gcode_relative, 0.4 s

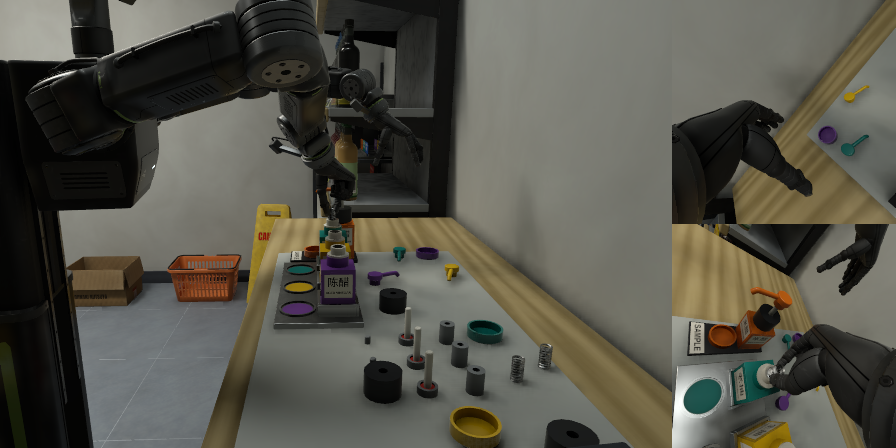R 476 -8 1014, 1 0 -100, 80 60 0, 5, tips 13 26 104, 13 51 105, 6 38 54, -9 35 48, -18 35 44. L 662 130 1092, 1 0 -100, -92 40 0, 81, tips 13 10 103, 18 -89 104, 3 -90 105, -11 -90 102, -24 -88 86. Base. Camera 275 -942 1217, 21 95 -24, 98 -22 0

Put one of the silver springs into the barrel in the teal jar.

T1 G91 G1 X0.2 Y0.1 Z-3.4 A0.0 B0.0 C0.0 S0.0
